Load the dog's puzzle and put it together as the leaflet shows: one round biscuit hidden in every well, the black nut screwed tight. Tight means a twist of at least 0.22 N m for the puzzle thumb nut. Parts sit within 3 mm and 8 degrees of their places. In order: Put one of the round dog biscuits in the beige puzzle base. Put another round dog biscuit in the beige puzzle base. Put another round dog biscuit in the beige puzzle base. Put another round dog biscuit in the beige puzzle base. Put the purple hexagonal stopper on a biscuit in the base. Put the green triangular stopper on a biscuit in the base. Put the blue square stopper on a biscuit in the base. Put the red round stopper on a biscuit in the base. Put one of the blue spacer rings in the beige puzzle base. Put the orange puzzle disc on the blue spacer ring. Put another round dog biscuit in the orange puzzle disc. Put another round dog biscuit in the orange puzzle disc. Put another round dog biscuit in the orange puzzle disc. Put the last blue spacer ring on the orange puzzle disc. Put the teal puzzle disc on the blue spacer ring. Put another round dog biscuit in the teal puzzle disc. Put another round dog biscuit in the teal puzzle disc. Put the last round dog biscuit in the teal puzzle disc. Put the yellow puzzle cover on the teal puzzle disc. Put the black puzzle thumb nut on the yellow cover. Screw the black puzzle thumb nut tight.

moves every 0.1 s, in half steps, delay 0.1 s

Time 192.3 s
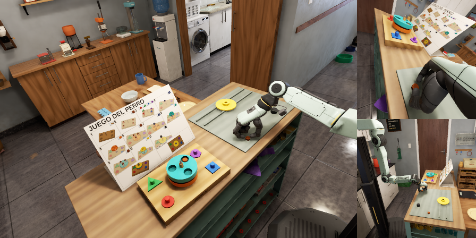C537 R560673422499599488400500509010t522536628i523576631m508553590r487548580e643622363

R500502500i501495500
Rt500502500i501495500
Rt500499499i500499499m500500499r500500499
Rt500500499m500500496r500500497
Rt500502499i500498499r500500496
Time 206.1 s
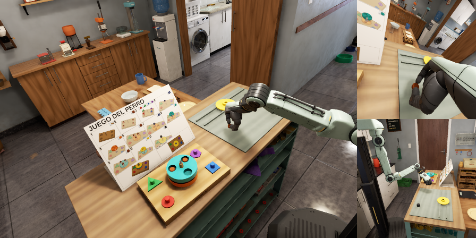C537 R542656428488599499487499599006t523537629i524571631m508552583r487549573e634622367

R420486407498508500500
R420486407498510500500
R419488405496510501500
R421488405496508499500
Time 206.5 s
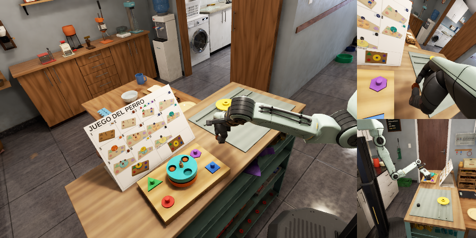C537 R524653407487599501495498600006t523537629i524571631m508552583r487549573e620620367

R422486407498508498500
R422486407498510500500
R424486407498510500500t499502499m500500499
R426486411498508500500
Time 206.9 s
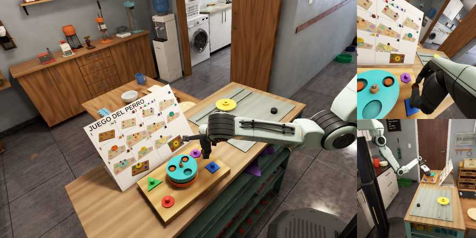C537 R507650387488599501502499600006t523537629i524571631m508552583r487549573e601614361

R436490424498508500500
R450494438498506500500
R464500458498504500500
R481504476
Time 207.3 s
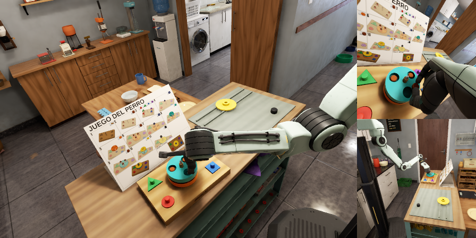C537 R493648370488599502509499600006t522537629i524572631m508552582r487549573e585605353

R493504491
R498502496
hold
hold
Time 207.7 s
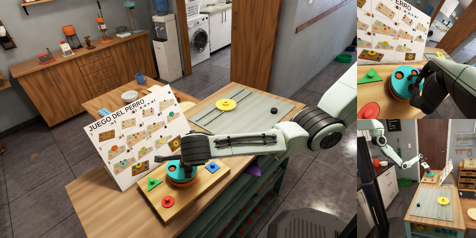C537 R490649366488599501509500600006t522537629i524572631m508552582r487549573e582602352

R498506502
R496514502
R498520502
R500520502
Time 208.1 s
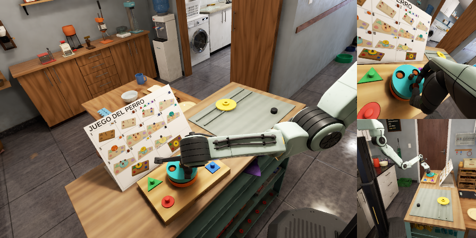C537 R489651366488599501509500600006t522537629i524572631m508552582r487549573e582602352

R500516500
R500510500
R500504500
Ri500498499
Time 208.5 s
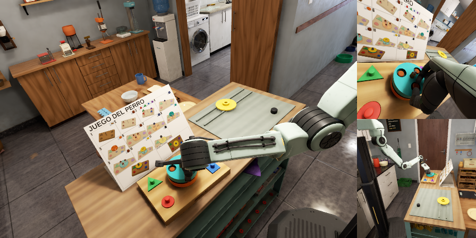C537 R489654366488599501509500600006t522537629i524572631m508552582r487549573e582602352

Rt500501500i500499500
Rt500499500i500501500
hold
Rt500498500i500502500
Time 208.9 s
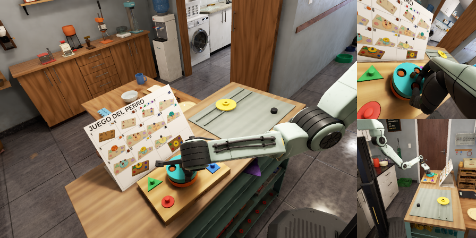C537 R489654366488599501509500600006t522537629i524572631m508552582r487549573e582602352

Rt500496500i499506500m500500503r500499503
Rt500496500i499507500m500500505r500499505
Rt500498500m500500506
Rt501500500r500500503
